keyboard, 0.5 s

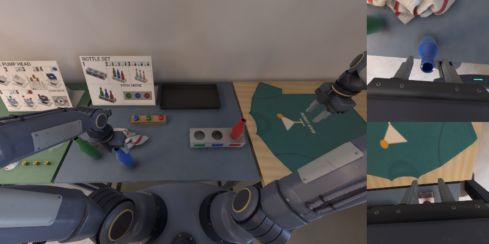R 528 461 359, 0 100 0, 0 0 -100, 42. L -272 558 244, -1 100 0, 100 1 1, 60. Base. Head 0 55. Camera 733, 0 82 57, 100 0 0

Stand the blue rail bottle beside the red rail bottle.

L> f1 x40
